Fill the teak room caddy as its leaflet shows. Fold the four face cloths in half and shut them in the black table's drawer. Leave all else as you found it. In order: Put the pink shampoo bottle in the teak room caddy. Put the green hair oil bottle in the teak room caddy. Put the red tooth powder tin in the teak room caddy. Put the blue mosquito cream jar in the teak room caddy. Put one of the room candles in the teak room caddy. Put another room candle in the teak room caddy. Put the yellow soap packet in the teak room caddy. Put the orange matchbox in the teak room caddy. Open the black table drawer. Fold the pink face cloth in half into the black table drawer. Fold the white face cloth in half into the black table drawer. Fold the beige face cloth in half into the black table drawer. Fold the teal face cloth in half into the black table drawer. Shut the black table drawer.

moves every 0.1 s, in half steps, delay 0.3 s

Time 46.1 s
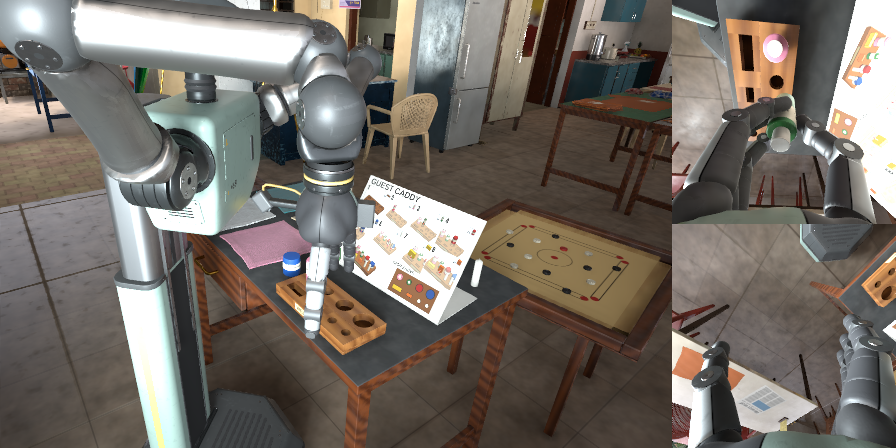C526 R501585375500600500516500599126t500425645i523574647m500574647r477574647e424506380 L505639512500600500580500560026t500521644i523499644m500478647r477495646e520536578

L492512502
L487526497
L482540496
L482548496
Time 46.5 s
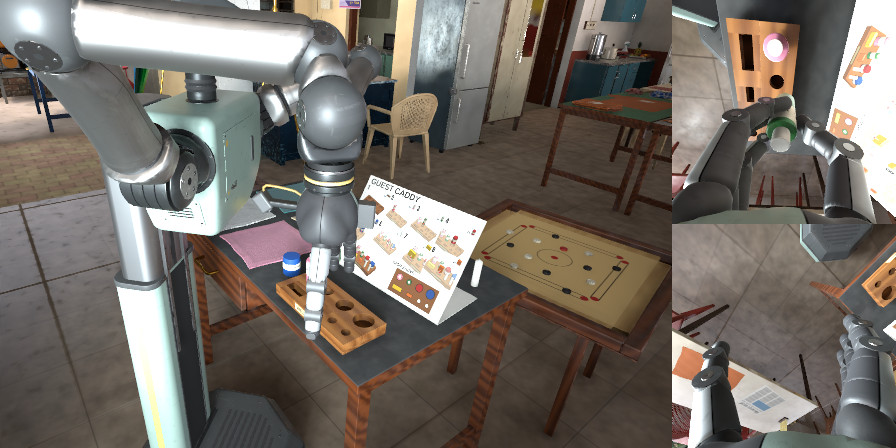C526 R500584375500600500516500599126t500425645i523574647m500574647r477574647e424506380 L505640513500600500580500561026t500521644i523499644m500478647r477495646e521537578

L485552498
L487552499
L492548500
L496542499e510528483
